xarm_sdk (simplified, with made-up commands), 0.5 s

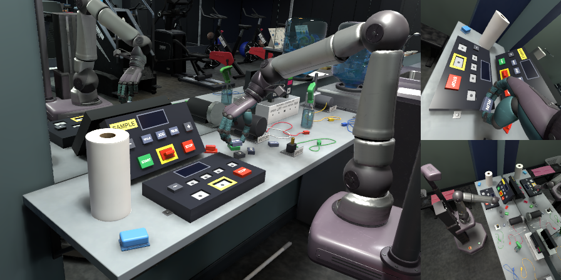R 452 -22 102, 0 0 -100, 59 81 0, 30, tips 15 23 124, 24 68 125, 6 69 125, -10 42 56, -22 42 51. Base. Camera -30 942 514, 48 -80 -36, -85 -53 5
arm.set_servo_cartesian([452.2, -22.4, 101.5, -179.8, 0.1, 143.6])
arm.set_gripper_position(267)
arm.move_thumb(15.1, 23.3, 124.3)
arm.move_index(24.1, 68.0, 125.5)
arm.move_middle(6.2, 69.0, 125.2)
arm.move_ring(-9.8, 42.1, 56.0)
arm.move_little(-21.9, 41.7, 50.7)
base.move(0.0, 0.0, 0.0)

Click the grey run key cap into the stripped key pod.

arm.set_servo_cartesian([448.2, 81.4, 74.6, -180.0, -0.1, 168.9])
arm.set_gripper_position(135)
arm.move_thumb(16.2, 37.2, 121.3)
arm.move_index(22.5, 60.9, 123.2)
arm.move_middle(6.1, 61.3, 122.8)
arm.move_ring(-9.9, 41.6, 56.5)
arm.move_little(-21.2, 40.8, 51.4)
base.move(-0.1, -0.1, 0.0)
